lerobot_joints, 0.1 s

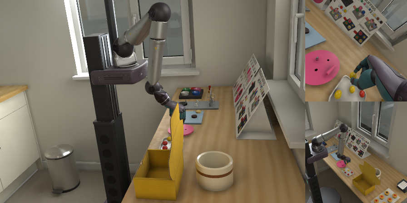R joints 32 62 -9 127 -47 -48 -2, 365 -133 103, 1 0 -100, 98 20 1, 7, tips 15 31 125, 15 62 126, 7 44 68, -10 41 61, -21 40 55. Torso joints 911. Base. Camera 692 -1523 719, -30 90 -32, 96 28 -10
{"j1.pos": 31.8, "j2.pos": 61.6, "j3.pos": -8.5, "j4.pos": 127.0, "j5.pos": -46.6, "j6.pos": -48.5, "j7.pos": -1.6, "grip.pos": 7, "thumb_x.pos": 15.0, "thumb_y.pos": 30.7, "thumb_z.pos": 124.8, "index_x.pos": 15.2, "index_y.pos": 62.1, "index_z.pos": 126.2, "middle_x.pos": 6.6, "middle_y.pos": 43.6, "middle_z.pos": 68.4, "ring_x.pos": -9.7, "ring_y.pos": 41.0, "ring_z.pos": 60.8, "little_x.pos": -21.3, "little_y.pos": 40.1, "little_z.pos": 55.1, "t1.pos": 911.0, "forward.pos": 0.0, "left.pos": 0.0, "turn_left.pos": 0.0}

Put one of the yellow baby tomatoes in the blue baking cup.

{"j1.pos": 25.7, "j2.pos": 53.4, "j3.pos": -6.1, "j4.pos": 134.7, "j5.pos": -42.7, "j6.pos": -46.1, "j7.pos": -2.5, "grip.pos": 0, "thumb_x.pos": 15.7, "thumb_y.pos": 36.0, "thumb_z.pos": 123.5, "index_x.pos": 16.2, "index_y.pos": 57.0, "index_z.pos": 124.5, "middle_x.pos": 6.5, "middle_y.pos": 43.6, "middle_z.pos": 68.7, "ring_x.pos": -9.9, "ring_y.pos": 40.7, "ring_z.pos": 60.9, "little_x.pos": -20.9, "little_y.pos": 40.1, "little_z.pos": 55.1, "t1.pos": 910.9, "forward.pos": 0.0, "left.pos": -0.1, "turn_left.pos": 0.0}
